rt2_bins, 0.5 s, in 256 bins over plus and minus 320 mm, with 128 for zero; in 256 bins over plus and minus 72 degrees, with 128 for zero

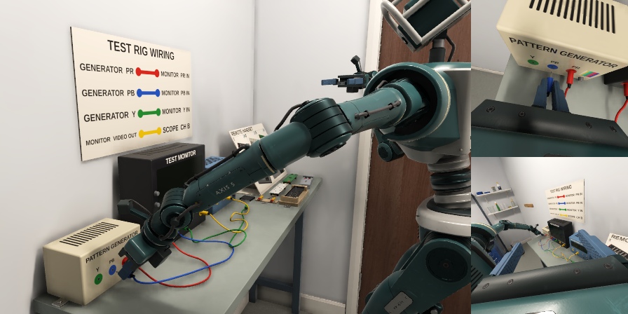R 380 -169 466, 28 96 -7, 96 -28 0, 110. L 443 707 49, 61 17 -77, 28 -96 1, 11. Base. Camera -154 1065 427, 63 -75 -19, -77 -64 1

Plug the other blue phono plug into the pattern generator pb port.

0 128 128 128 128 128 128 0 133 129 128 129 127 127 255 128 128 128
